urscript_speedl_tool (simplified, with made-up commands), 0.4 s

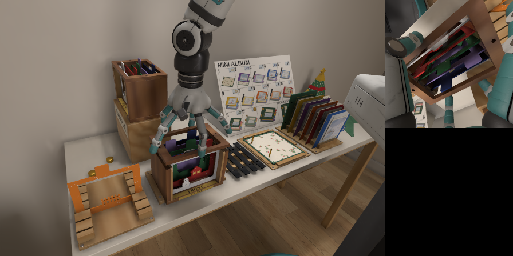R 5 332 499, 0 100 0, -46 0 89, 125, tips 0 -75 147, 109 -35 131, 40 56 146, -40 56 146, -109 -35 131. Camera 486, 3 52 85, 100 -5 0

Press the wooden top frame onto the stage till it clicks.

speedl(in_tool([-0.001, -0.001, 0.018, 0.02, -0.01, 0.00]), a=5)
rq_move(76)
set_thumb([0.000, 0.000, 0.000])
set_index([0.000, 0.000, 0.000])
set_middle([0.000, 0.000, 0.000])
set_ring([0.000, 0.000, 0.000])
set_little([0.000, 0.000, 0.000])
